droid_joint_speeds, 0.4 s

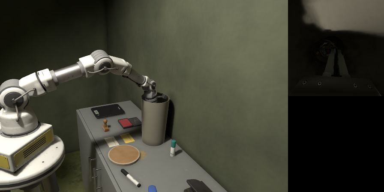R joints 45 69 18 59 -31 47 -142, 550 -429 119, 7 -19 -98, -85 -53 4, 9. Torso joints 417. Camera -599 -723 783, 88 28 -38, 32 -95 3

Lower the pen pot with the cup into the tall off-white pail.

[0.00, 0.13, 0.00, -0.07, -0.01, -0.07, -0.02, 0.91, 0.000]
